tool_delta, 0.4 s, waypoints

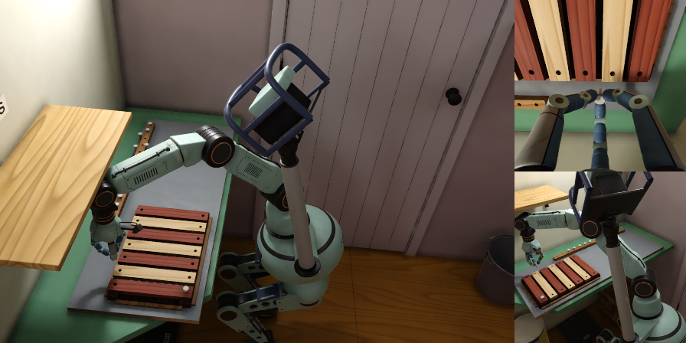R -355 1156 945, 0 100 1, -55 1 -83, 11, tips 0 -14 146, 11 6 146, -12 7 146. Base. Camera 1262, 4 65 76, 100 -6 0

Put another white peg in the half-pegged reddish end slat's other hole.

R552548496499500500489t500512493i483491489m517491490 B500500500
